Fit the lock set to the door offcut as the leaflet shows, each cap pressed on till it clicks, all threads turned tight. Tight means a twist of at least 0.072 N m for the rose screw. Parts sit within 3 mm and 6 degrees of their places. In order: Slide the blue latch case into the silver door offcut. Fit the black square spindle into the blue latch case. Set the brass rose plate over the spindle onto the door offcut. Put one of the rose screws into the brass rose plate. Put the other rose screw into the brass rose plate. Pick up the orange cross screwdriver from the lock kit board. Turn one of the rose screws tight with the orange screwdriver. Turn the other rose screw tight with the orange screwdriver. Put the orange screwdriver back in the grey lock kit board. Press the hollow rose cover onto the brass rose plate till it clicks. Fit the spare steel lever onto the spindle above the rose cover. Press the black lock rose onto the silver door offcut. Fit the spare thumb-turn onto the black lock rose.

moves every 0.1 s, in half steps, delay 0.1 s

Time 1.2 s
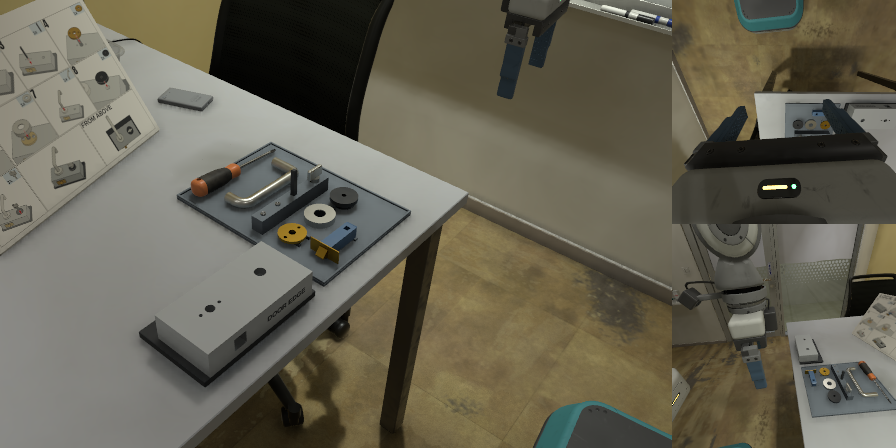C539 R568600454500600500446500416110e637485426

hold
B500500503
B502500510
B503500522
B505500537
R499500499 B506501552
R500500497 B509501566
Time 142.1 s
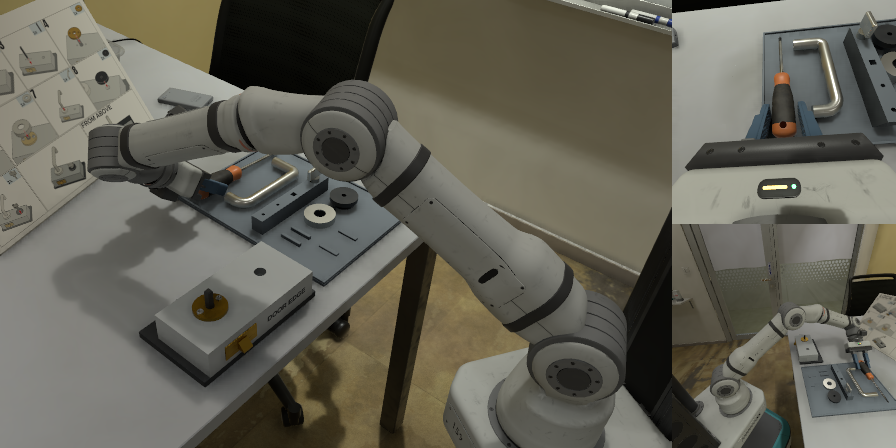C539 R455670482548563561579500439042e510601417

R500496500
R500492500499500501500
R500482500
R500470500
R506462497498500504500
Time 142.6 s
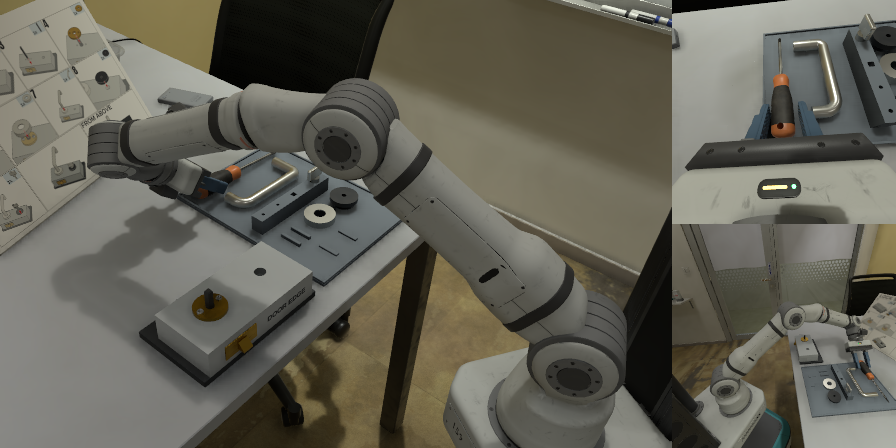C539 R455668482547564561579500439040e511600417

R522460491495506512500
R545464484491514526526
R569472476486526542500
R588478467479534551500
R598484463476540554500
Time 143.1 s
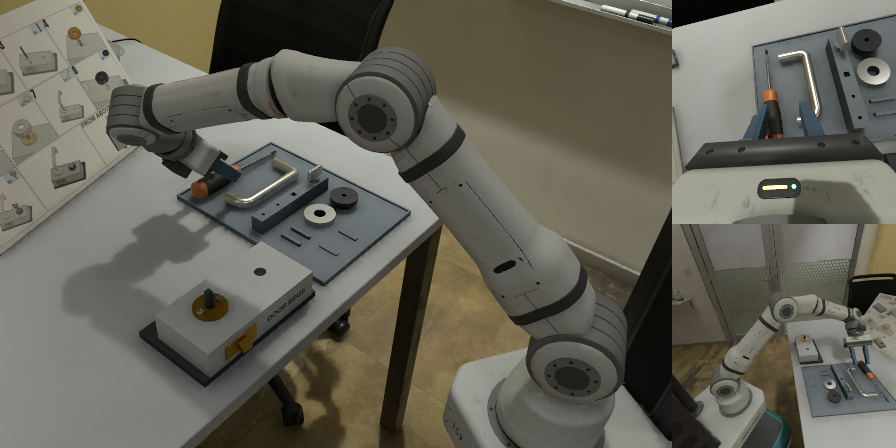C539 R463660479540575552572509431048e522587416

R599486460473542551500
R599486460469544549500
R597490461468546545500
R593498463465546539500
R577508466469538531500
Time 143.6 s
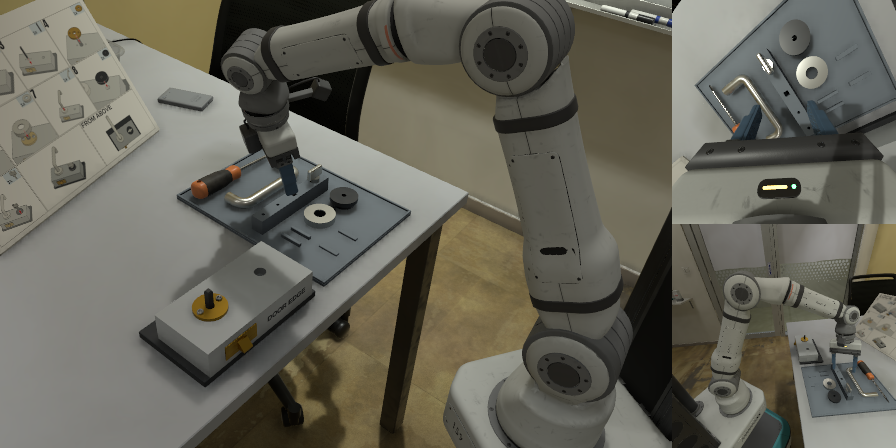C539 R489656470514597519535513407066e554567411

R552516477478526520500
R528518489488514511500
R510514496494506503500
hold
hold
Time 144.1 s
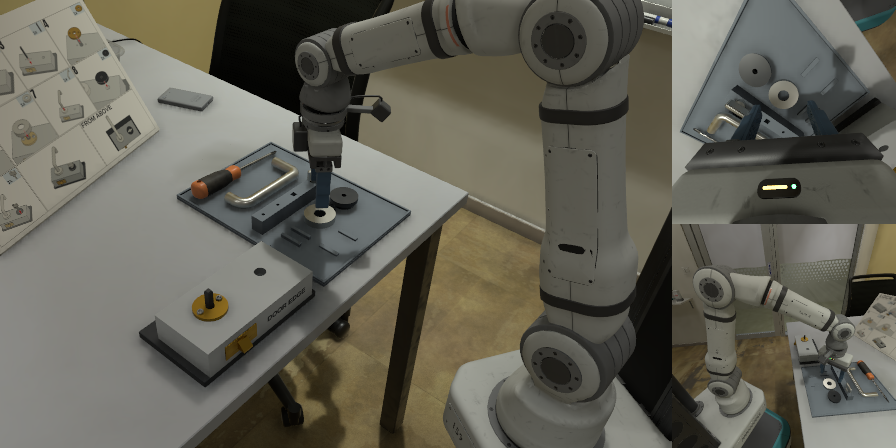C539 R501660465500600500513500401066e565563409

R500500500500500500500
hold
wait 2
R500510500500506500500
R501522501500512500500
R501536501500512500500
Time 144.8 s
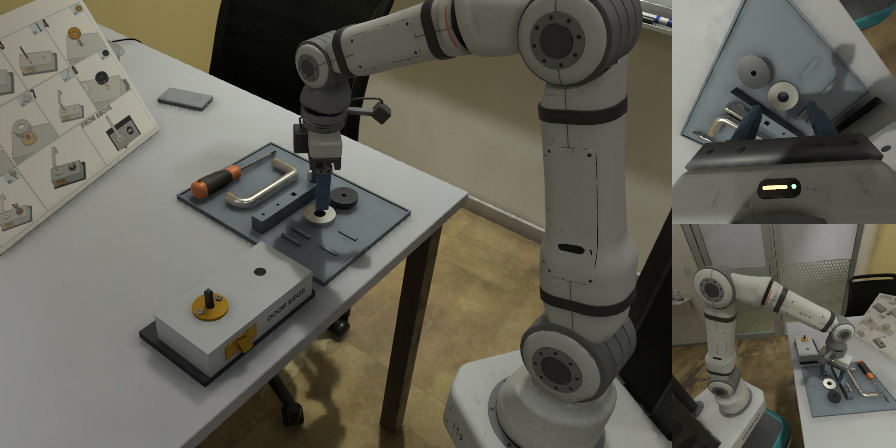C539 R501661465500600500510500401066e565563409

R501542501500510500500
R501542501
R500536500
R500524500
R500514500
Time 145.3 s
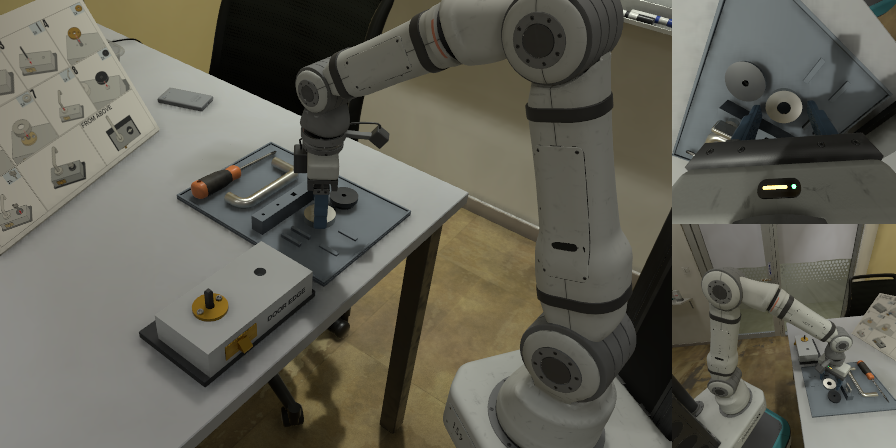C539 R502671466500600500504500400066e561565412

R500506500
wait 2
R500498500500500500460
R500500500500500500460
R500500500500500500460
hold
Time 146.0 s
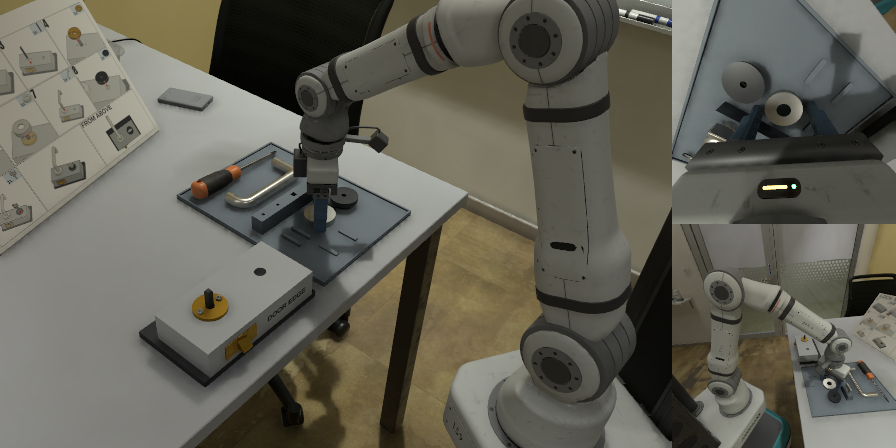C539 R502672466500600500505500400061e561565413

R500498500500500500460
R500500500500500500490
R500500500500500500490
R500500500500500500490
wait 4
R500488500
R499474499
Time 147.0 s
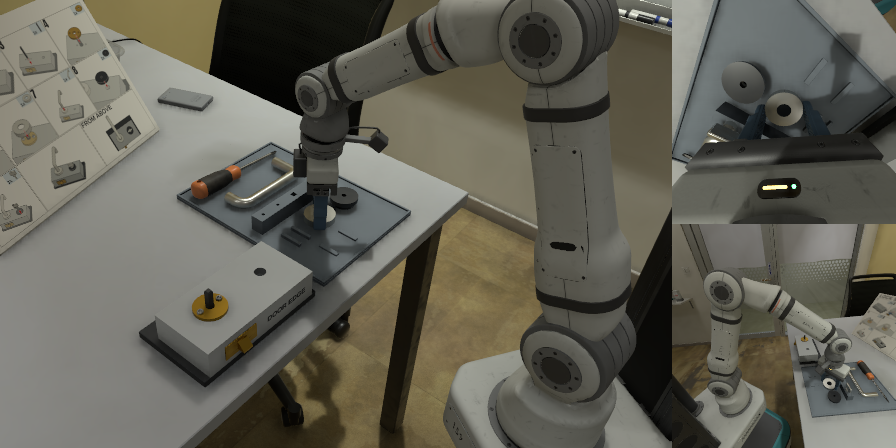C539 R502672466500600500505500400052e561565413

R491456484
R482446465
R468446440
R456452421
R450458408
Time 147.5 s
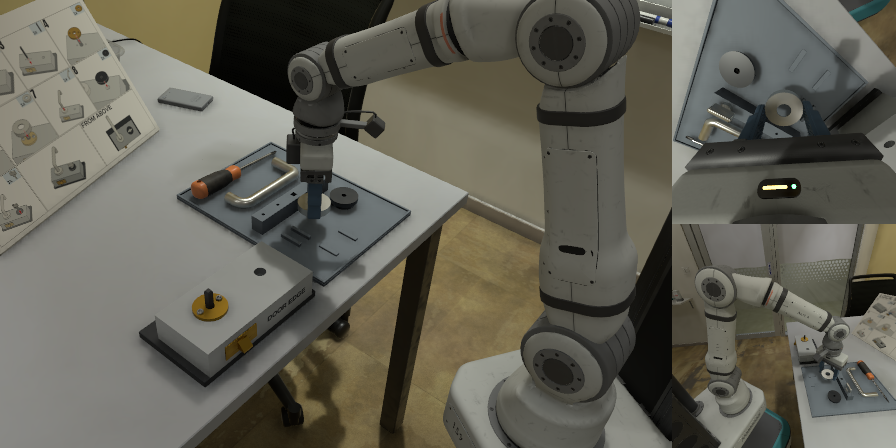C539 R498662459500600500504500400052e564563407

R449460404
R449464404
R446468404
R446474404
R445478402
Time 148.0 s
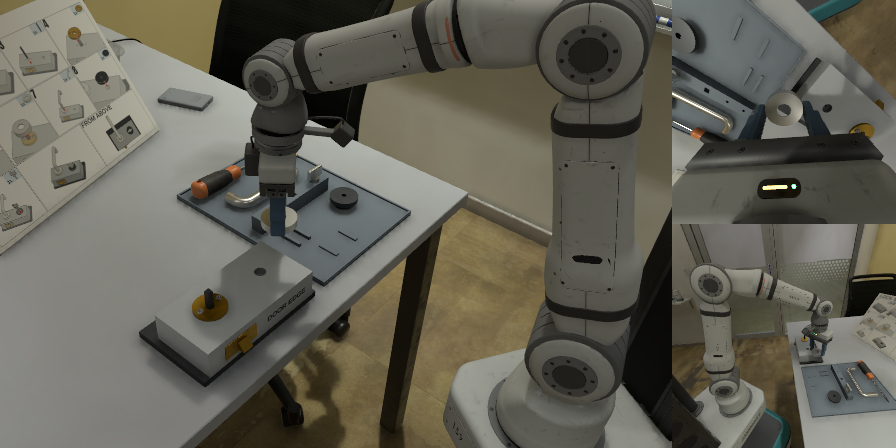C539 R485652434500600501504501400052e566562399

R446482401
R446484401
R446490404
R450498411
R464508436
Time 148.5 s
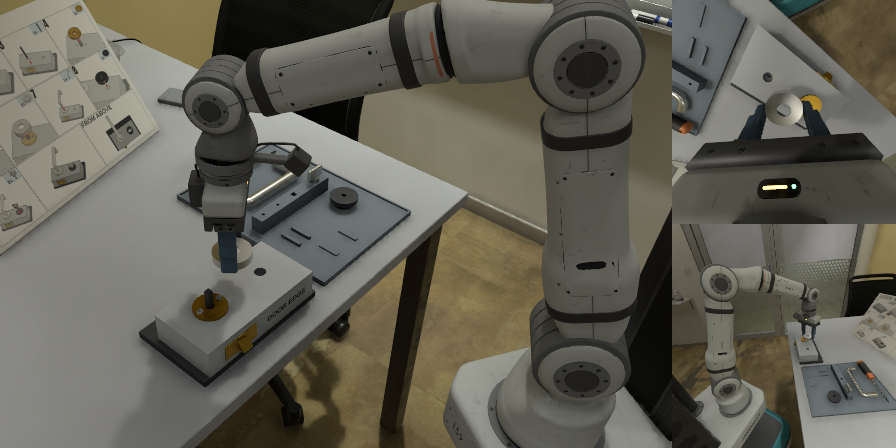C539 R472647408500600501504501400052e560563394

R479512462
R492508485
hold
hold
hold
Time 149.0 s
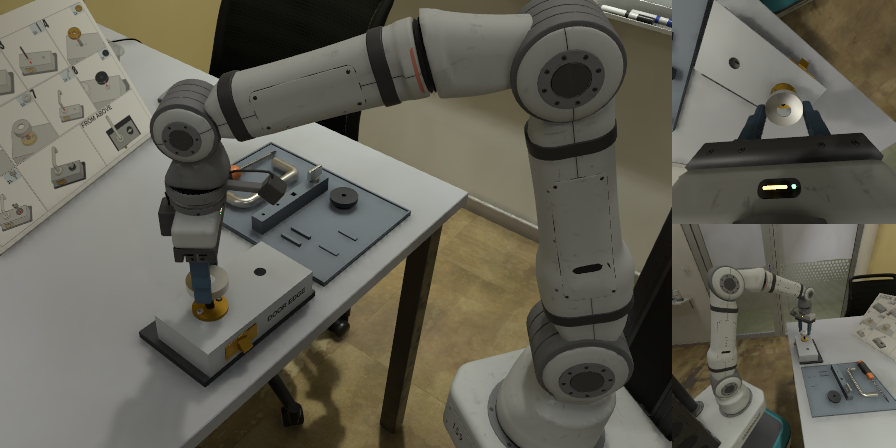C539 R467649399500600500504500400052e556564392

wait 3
R499500501
R499502501500502500500
R500504500
R501508501
R500510500
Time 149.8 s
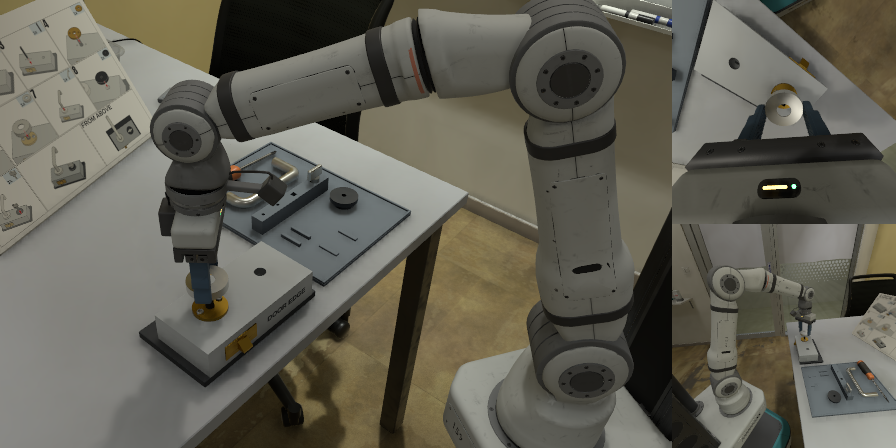C539 R467649399500600500504500400052e556564392

R500512500
R500512500
R500512500
R500512500
R500510500
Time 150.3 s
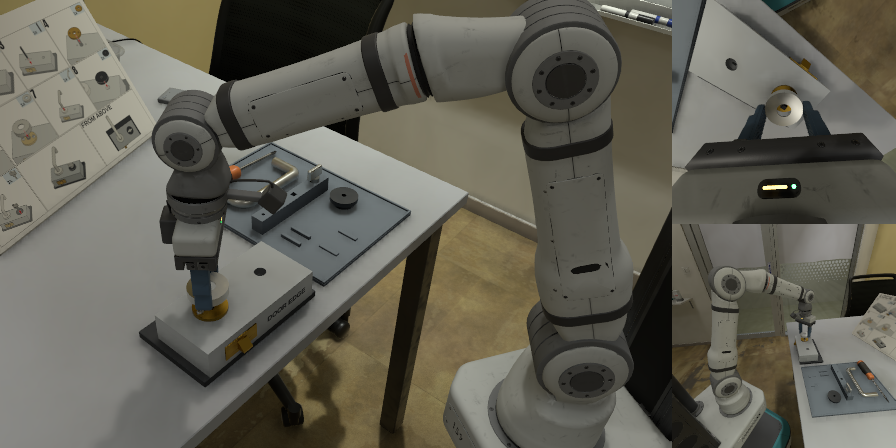C539 R467653399500600500504500400052e555564392

R500510500
R500512500
R500512500
R500510500
R500510500
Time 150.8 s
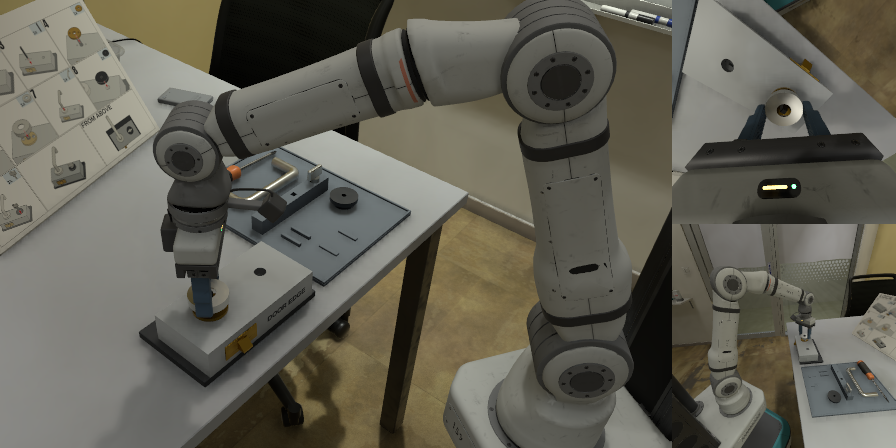C539 R467656399500600500504500400052e554565392

R500512500
R500512500
R501512501
R503510500
R500510500
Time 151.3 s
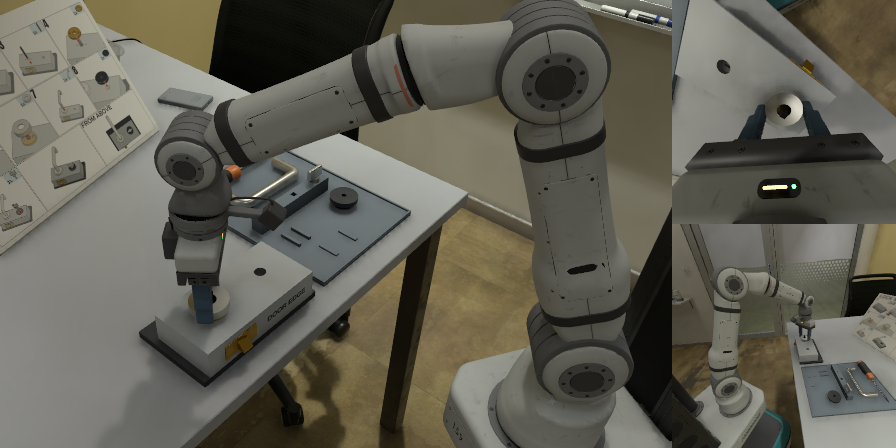C539 R467659399500600500504500400052e553565392

R500498500
hold
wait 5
R499500501
hold
R501500501
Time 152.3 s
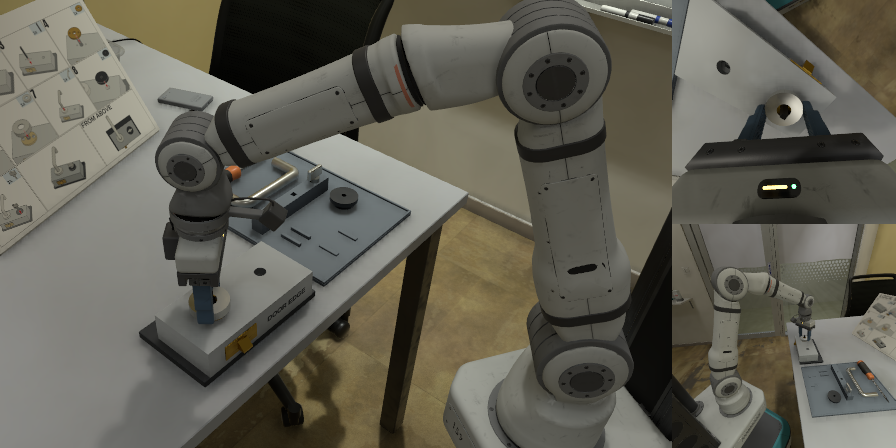C539 R467659399500600500504500400052e553565392

R503500500
R501500499
R500500497
hold
R499500499
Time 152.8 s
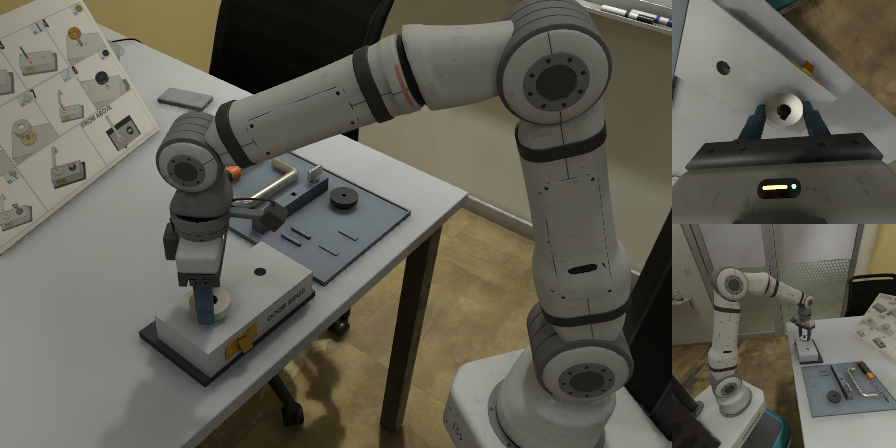C539 R467659399500600500504500400052e553565392

hold
R497500500
R499500501
hold
R500500503
hold
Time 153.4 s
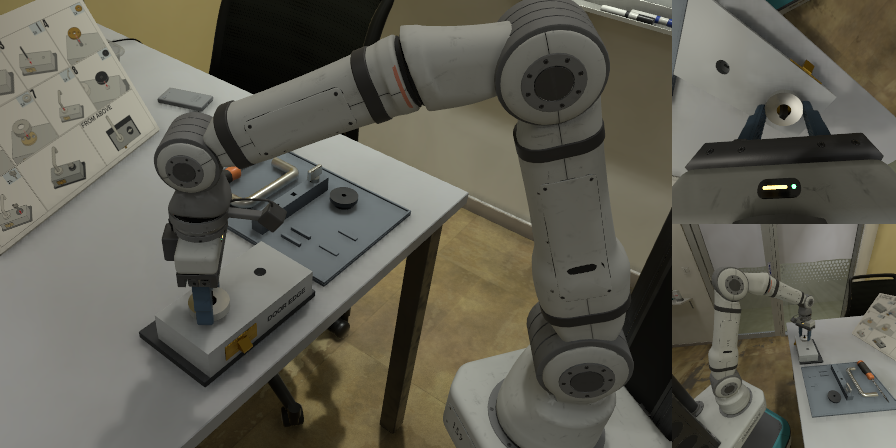C539 R467659399500600500504500400052e553565392

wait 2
R499498501
hold
R500502500
R500506500
hold
R500500500
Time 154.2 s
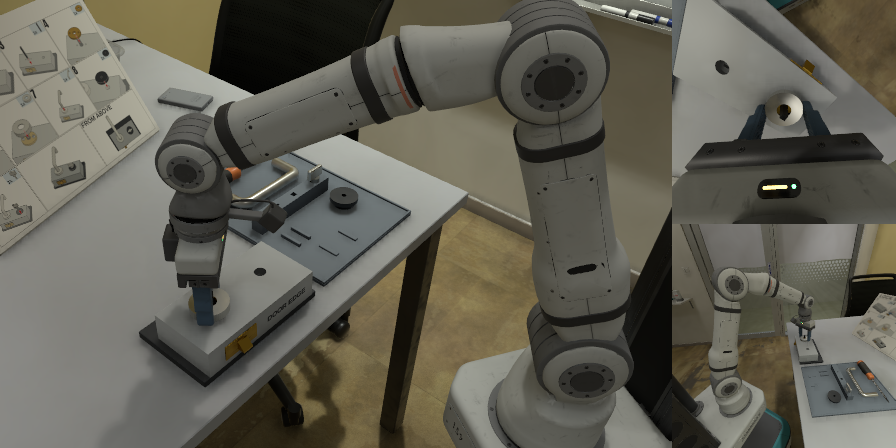C539 R467659399500600500504500400052e553565392

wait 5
R499504501
R499510501
R500514500
R500518500
R500522500
R499526501
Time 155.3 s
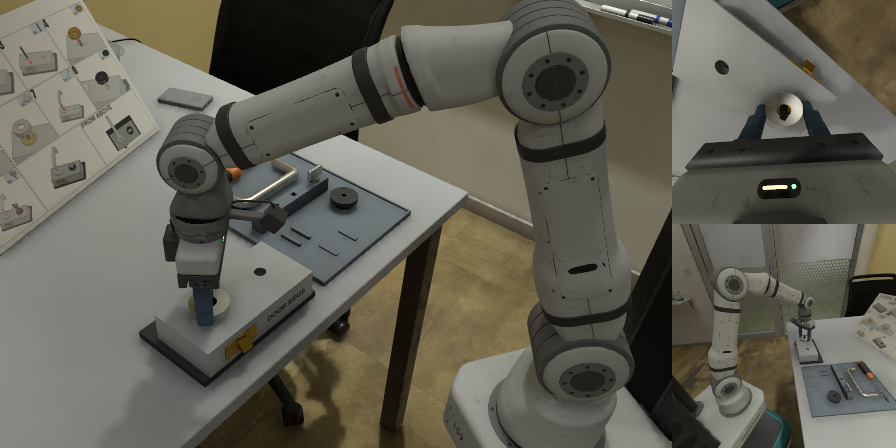C539 R467660399500600500504500400052e553565392

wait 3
R499520501
R499516501
R499510501
R499506501
R499502501
R499496501
hold
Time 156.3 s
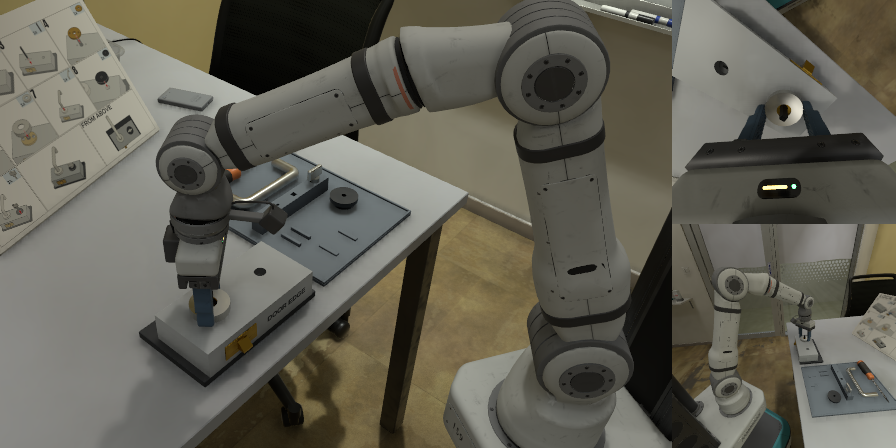C539 R467660399500600500503500400052e553565392

hold
R500500500
hold
hold
hold
R500500500500500500511
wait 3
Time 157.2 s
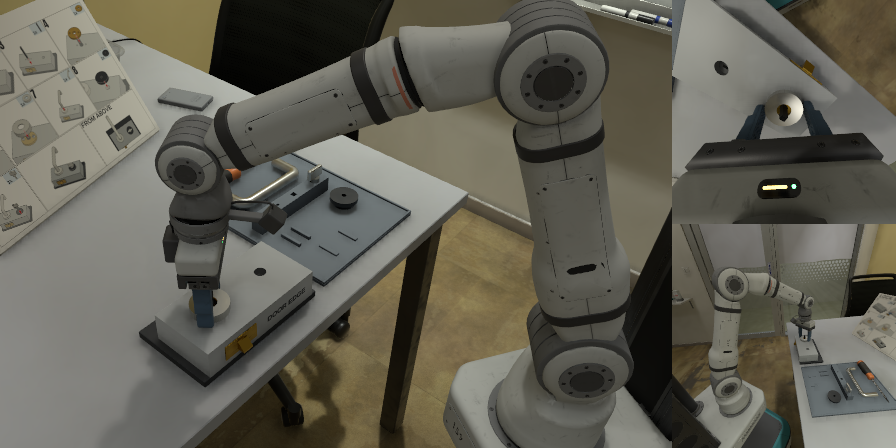C539 R467660399500600500503500400060e553565392

R500498500
R500488500
R500474503
R502456514500502500500
R505444530500504500477
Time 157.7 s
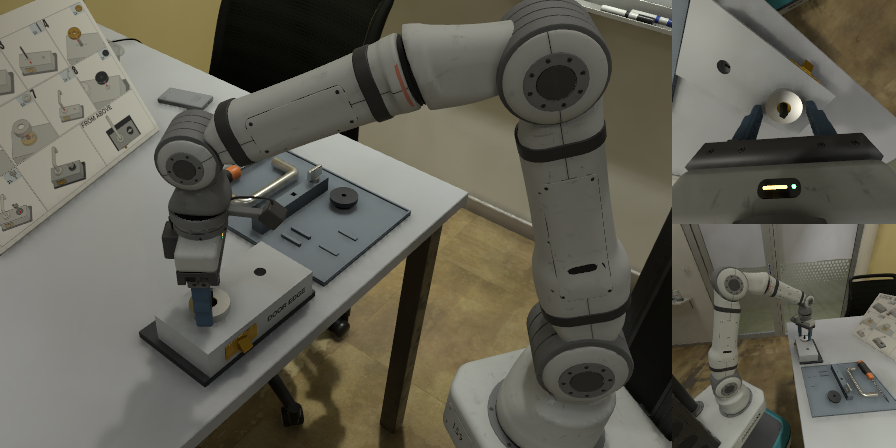C539 R467656399500600500503500400063e554564392

R511450557500510500500
R517466584500518500500
R520482606500522500500
R522492615500522500500
R523498616500522500500
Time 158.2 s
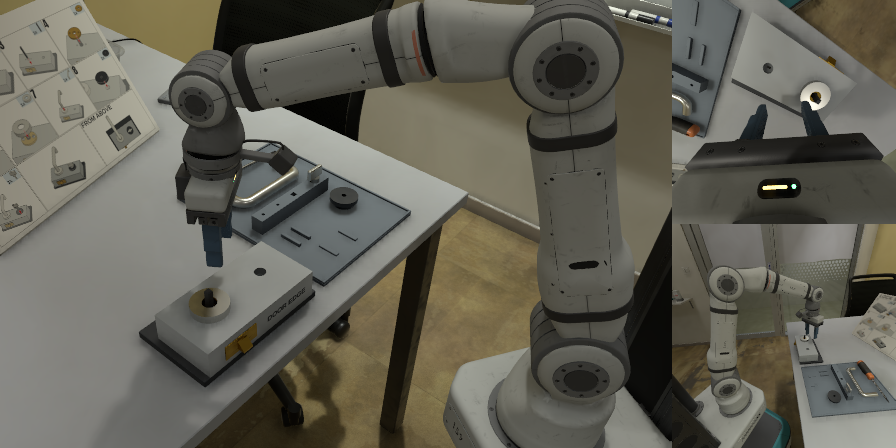C539 R470647416500600500492500400045e557564396

R523498616501524499500
R523498616501524499500
R522500615501522499500
R522502615503522500500
R522504615503522500500
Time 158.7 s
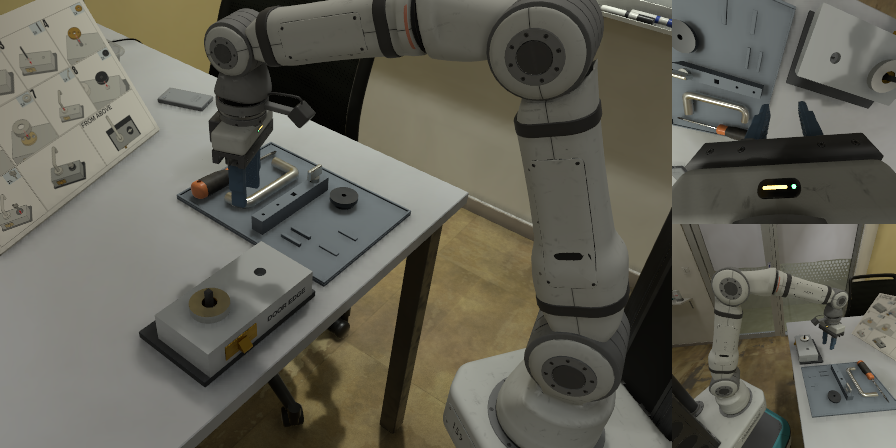C539 R475646446500600499472499404040e555565405

R523508616500522500500
R522512615500522500500
R522514615500524500500
R522516612503524500500
R522520612503522500500
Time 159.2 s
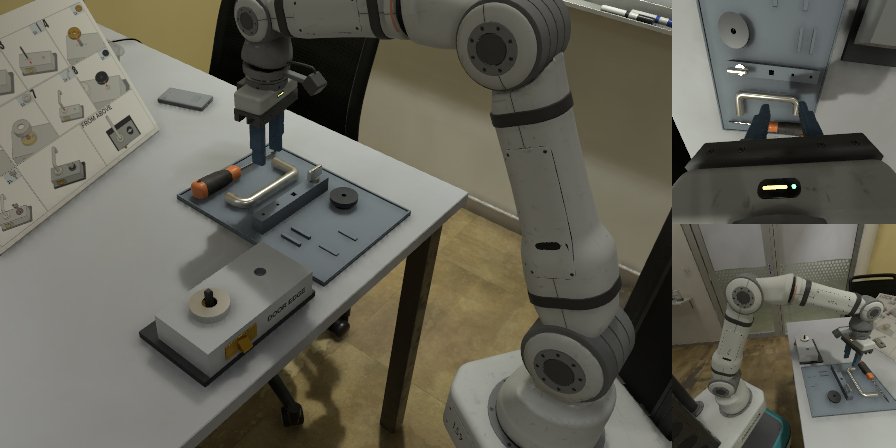C539 R480648476500600499453499412040e551570419

R521522605503520500500
R515524583500516500500
R510520553500510500500
R504510523
R501504507
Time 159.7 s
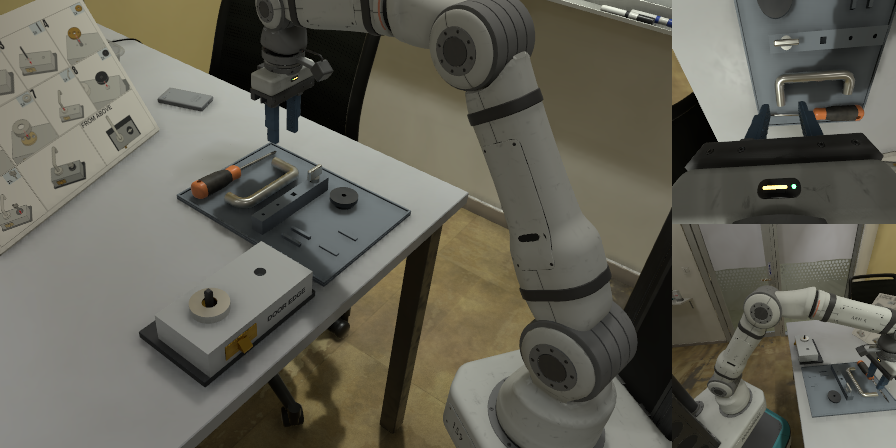C539 R484654499500600499440499420040e547578433

R500500500
hold
hold
hold
hold
R500504500509502510490
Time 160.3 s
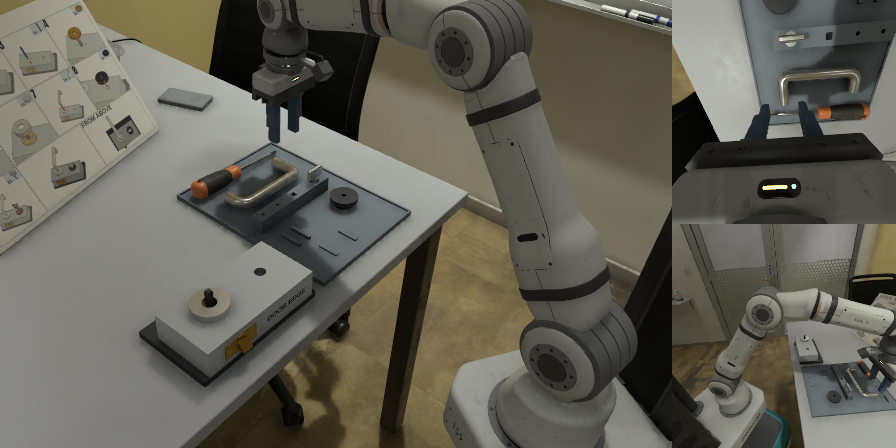C539 R484655500500600500440500420040e547578433

R500510500519502524500
R500516500533500540500
R499524501540498550500
R501528499536500546500
R503532500528502534500
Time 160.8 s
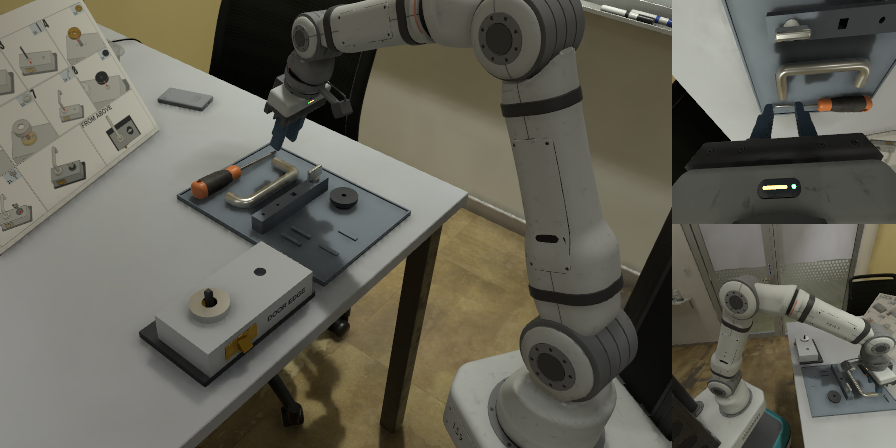C539 R484659500471593522440500420030e557570424

R500538500516500518500
R500542500
R501542501
R500540500
R500526500
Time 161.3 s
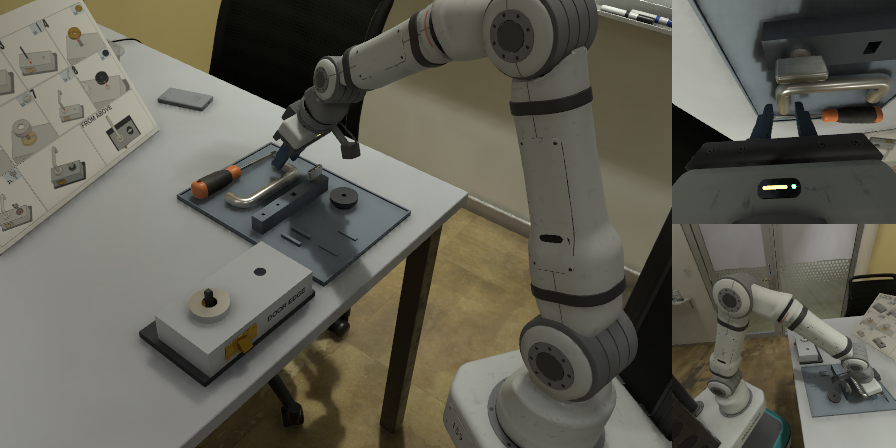C539 R484670500460587530440500420030e559569423

R500516500500500500470
hold
hold
hold
hold
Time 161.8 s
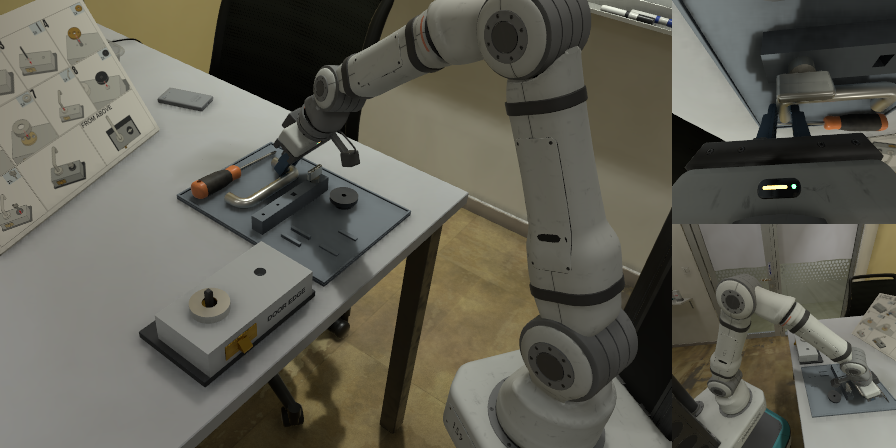C539 R484672500460586531439500420018e558569423

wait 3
R500488500
R500472497499502501500
R497446484493506504500
R492428464483512505500
R487424434467520511500
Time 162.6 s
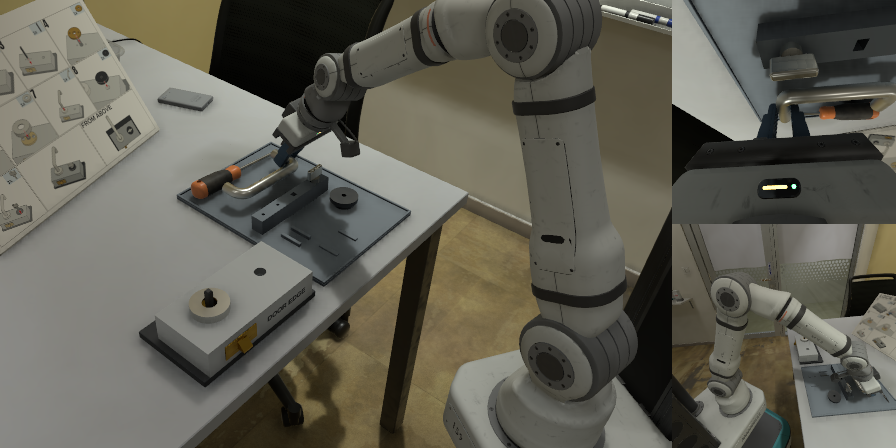C539 R484663497460587528436495423018e561567419

R480434405452530516500
R477452384441538518500
R473468371433540515500
R472478364430542512500
R472480361429542507500
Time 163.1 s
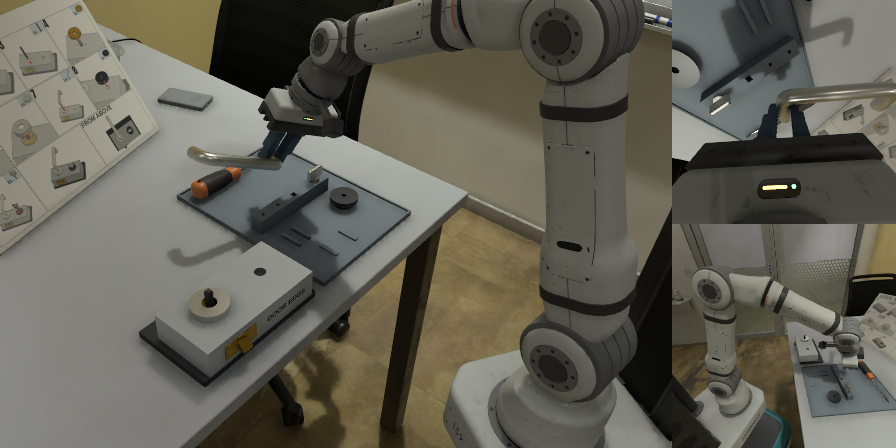C539 R479651471454589500421459455018e566564411

R472478361428542503500
R474478363425540500500
R473478365424540496500
R475478364423538491500
R474480363424534487500
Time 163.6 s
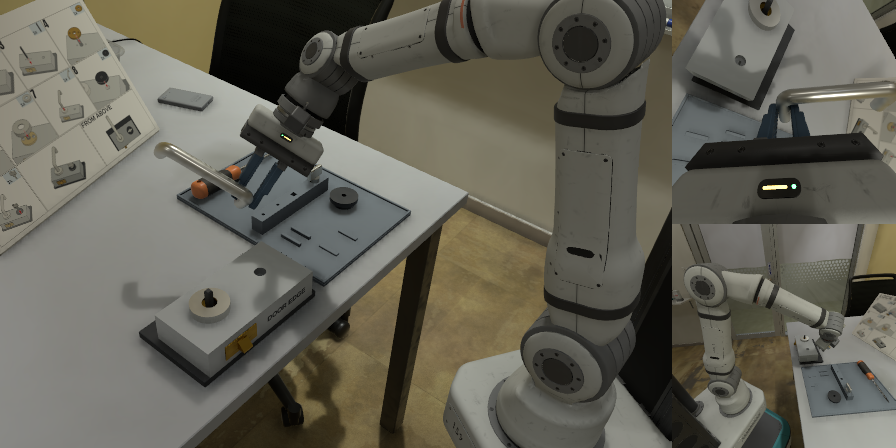C539 R473646436449578464414452517018e569562404

R473482365424532484500
R475488370427530482500
R477492381432526481500
R484500413448516484500
R492508449468510491500
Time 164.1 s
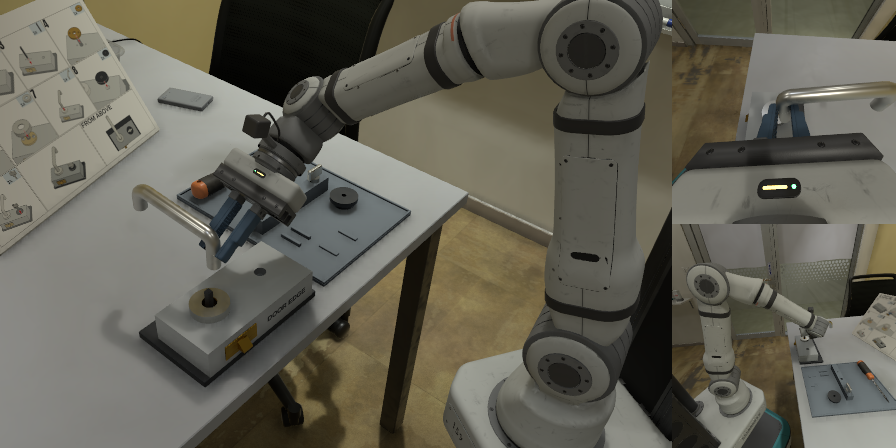C539 R467643403447555435419491558018e567562401

R496508477
R499504493496502498500
R500500500
hold
hold
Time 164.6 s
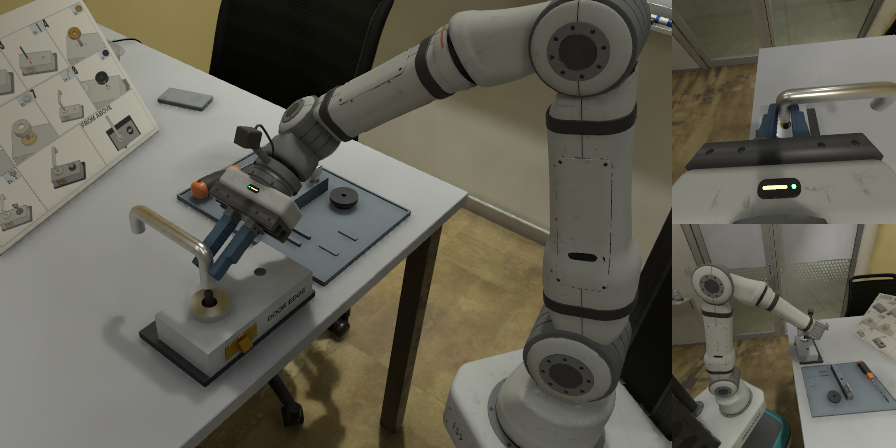C539 R467644399447551432421500561018e565562401

R500498500500500503500
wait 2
R500500500
R499500499
R499502496
R500506497
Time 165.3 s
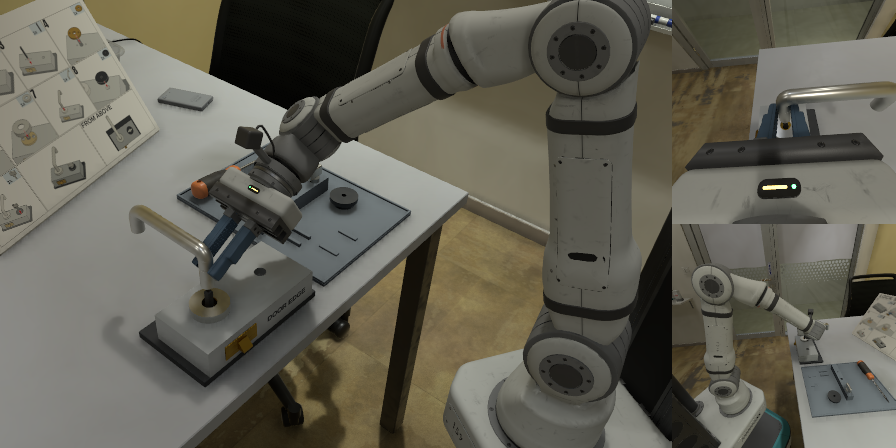C539 R467644399447550432421500561018e565562401

R501508499
R500510500
R500510500
R500510500
R500510500
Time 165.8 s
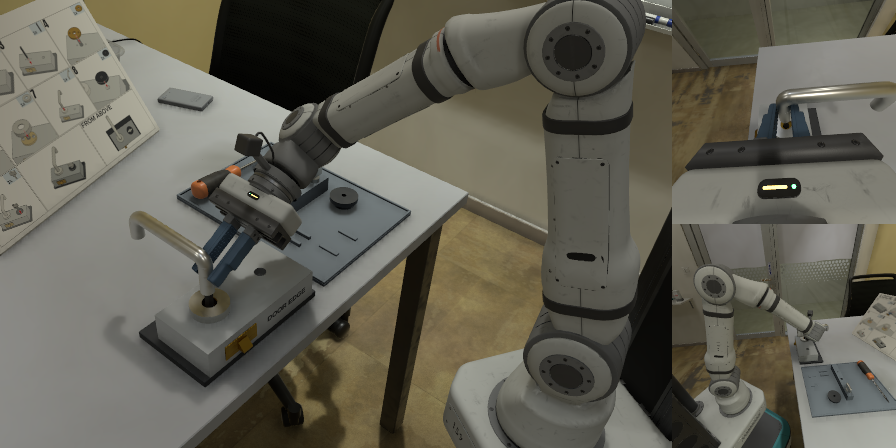C539 R466646398447550431421500561018e564562402

R500498500
hold
hold
R500500500
hold
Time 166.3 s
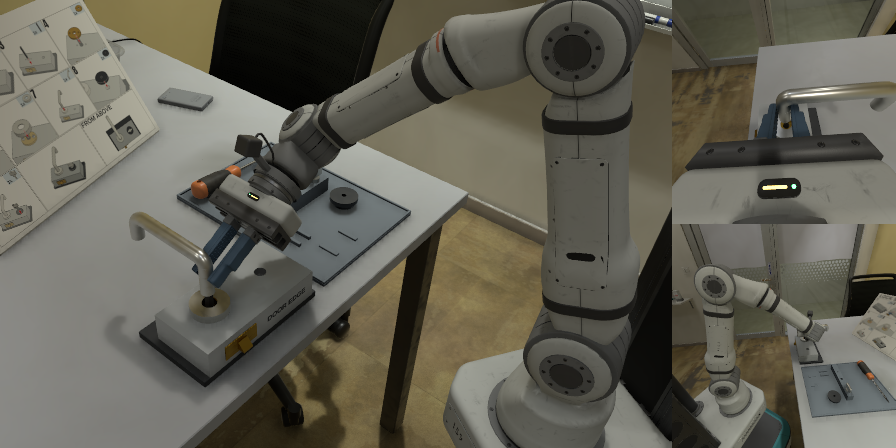C539 R466646398447550432421500561018e564562402

hold
R500500503
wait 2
R500500500
R501500499
R503500497
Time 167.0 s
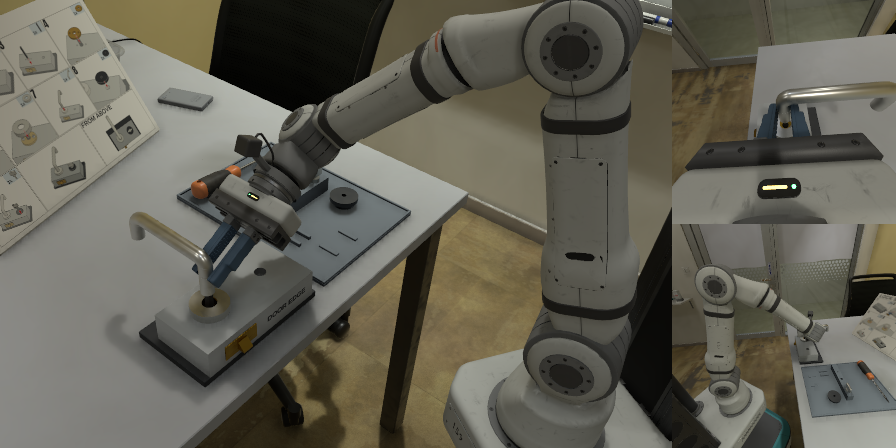C539 R466647398447550432421500561018e564563402

hold
R499498499
hold
hold
R499500501
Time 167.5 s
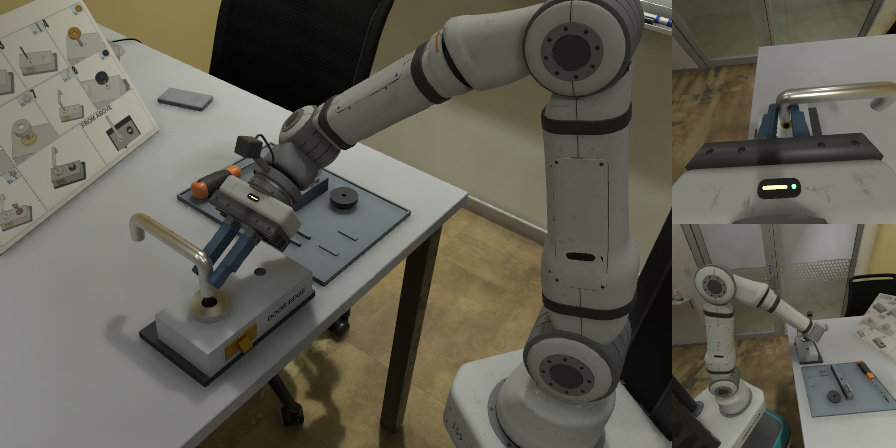C539 R466647398447550432421500561018e564562402

hold
R500500503
hold
hold
hold
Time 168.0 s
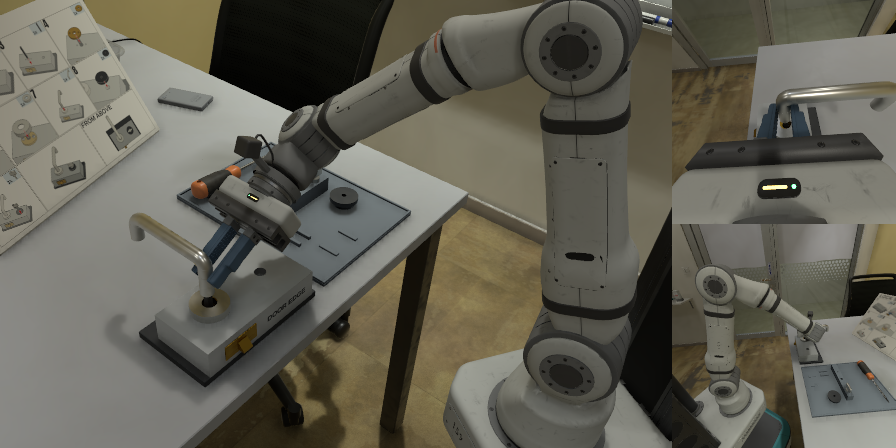C539 R466647398447550432421500561018e563563402

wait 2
R500500500
R500504500
R500508500
R500508500
R500508500
R501510501
R501510501
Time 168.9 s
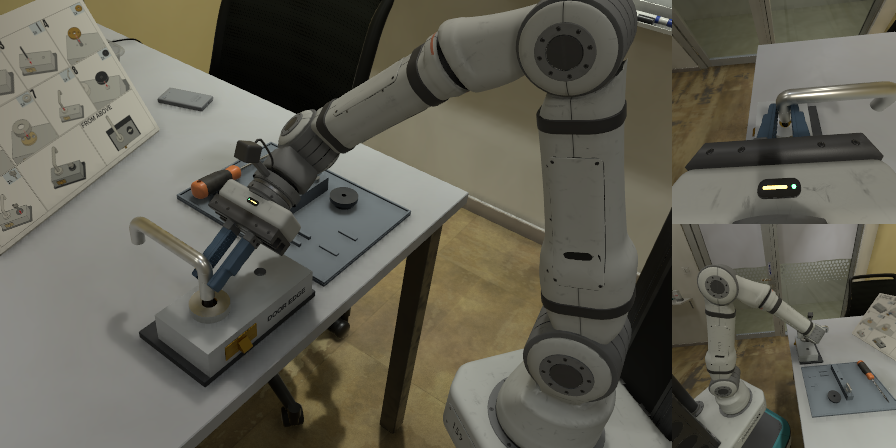C539 R466649398447550432421500561018e562563403

R500510500
R500510500
R500510500
R500508500
R500510500
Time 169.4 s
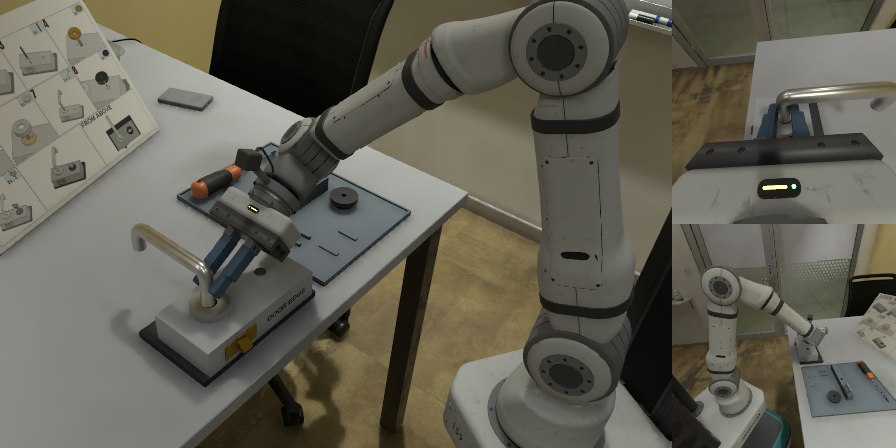C539 R466652398447550431421500561018e561563404

R500500500
hold
hold
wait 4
R499502501
R501502501
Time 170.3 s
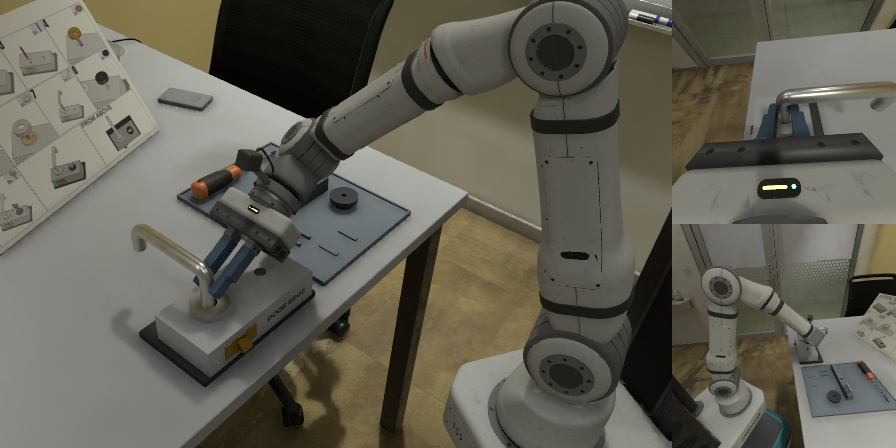C539 R466652398447550431421500561018e561563404

hold
hold
R501502499
hold
R500502497
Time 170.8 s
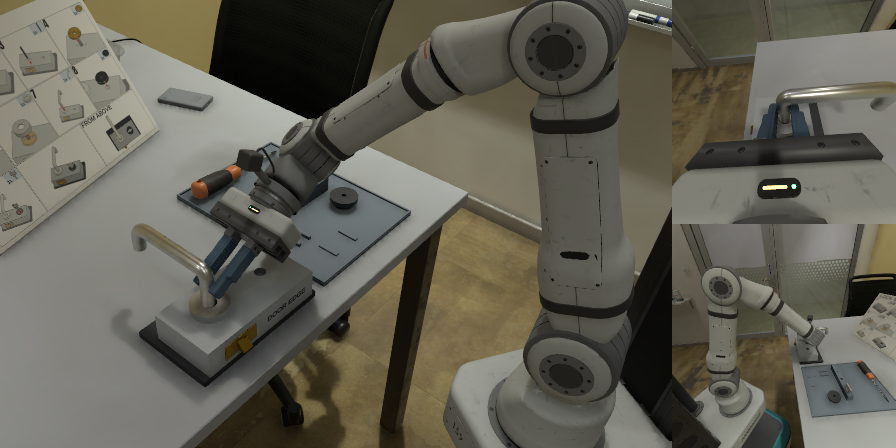C539 R466652398446549431421499561018e561563404

hold
R499502499
hold
R497502500
R499502501
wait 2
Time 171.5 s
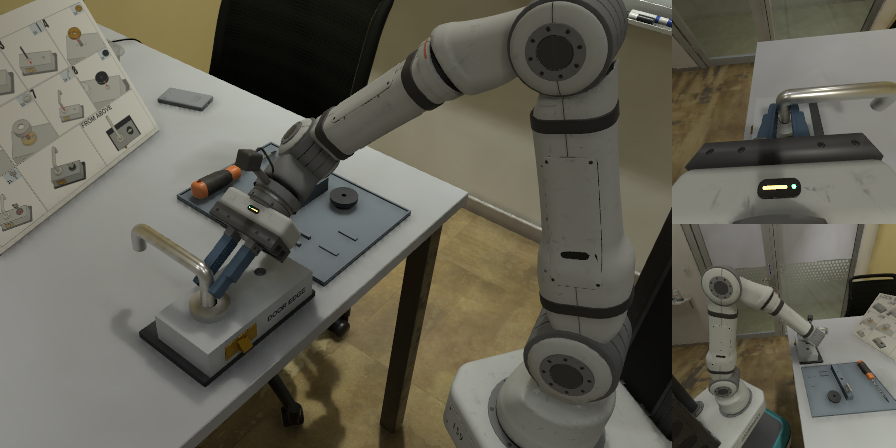C539 R466652398447550431421500561018e560564404

hold
R500500500
R500502500
R500506500
R500508500
R500500500
hold
